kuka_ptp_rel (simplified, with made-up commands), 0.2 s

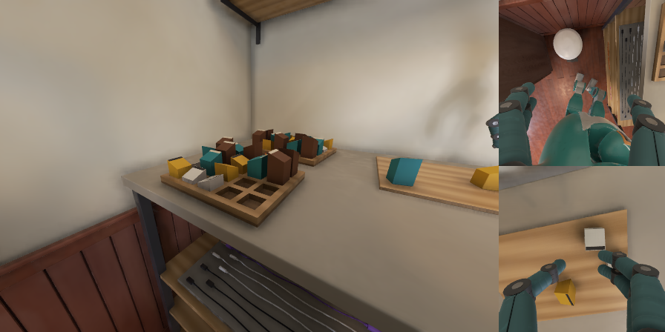R joints 81 120 -100 61 -49 71 -71, 247 -774 894, 0 0 -100, -93 -37 0, 45, tips 0 -32 146, 12 31 147, -12 31 147. L joints 128 79 -61 135 -52 97 19, 299 165 1066, 1 0 -100, 32 -95 0, 126, tips 0 75 145, 12 -74 147, -12 -74 147. Torso joints 408. Base. Head -26 20. Camera 183 -41 977, 85 -41 -34, -44 -90 0

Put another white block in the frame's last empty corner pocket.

R: PTP_REL {A1 -1.25, A2 -3.42, A3 -5.36, A4 -6.89, A5 6.71, A6 -0.95, A7 -6.44}
R: GRIP(45.6)
